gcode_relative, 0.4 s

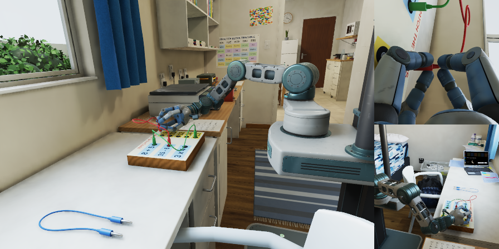R 644 -55 855, 61 78 -16, 63 -35 70, 15, tips 0 -20 157, 15 0 155, 0 15 155, -20 0 157. Base. Camera 199 800 1140, 33 -90 -30, -94 -33 -5

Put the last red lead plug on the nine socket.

G91 G1 X0.5 Y0.8 Z-0.4 A-3.3 B2.4 C0.0 S38.8
M100 (thumb) 0.0 -6.5 0.5
M100 (index) 5.5 0.0 1.0
M100 (middle) 0.0 5.3 0.0
M100 (ring) -7.2 0.0 1.3
